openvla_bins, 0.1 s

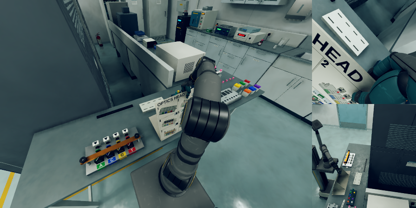R 182 -46 629, 13 85 50, -44 -40 80, 0, tips 12 31 104, 17 40 104, 2 41 103. Base. Camera 677, 0 -70 -72

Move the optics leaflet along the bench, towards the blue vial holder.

126 126 131 128 128 128 0 128 128 128 128 128 128 128 128 128 128 128 128
